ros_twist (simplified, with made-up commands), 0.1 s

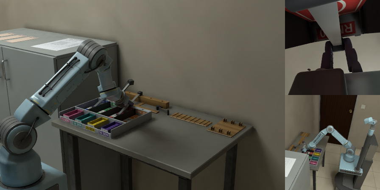R 748 62 61, 81 0 -58, 0 100 -1, 20. Base. Camera -616 -1133 724, 73 60 -32, 63 -78 -1

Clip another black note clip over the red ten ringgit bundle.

twist: {linear: {x: 0.000, y: 0.000, z: 0.000}, angular: {x: 0.00, y: 0.00, z: 0.00}}
gripper: {position: 0.034}
cmd_vel: {linear: {x: 0.000, y: 0.000}, angular: {z: 0.00}}
